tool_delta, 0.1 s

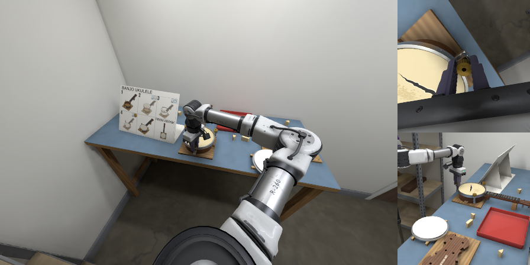R -21 510 465, 1 100 -1, -58 0 -82, 22. Base. Camera 598, 0 66 75, 100 0 0

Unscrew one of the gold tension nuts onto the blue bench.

R496501499500498438478 B500500500
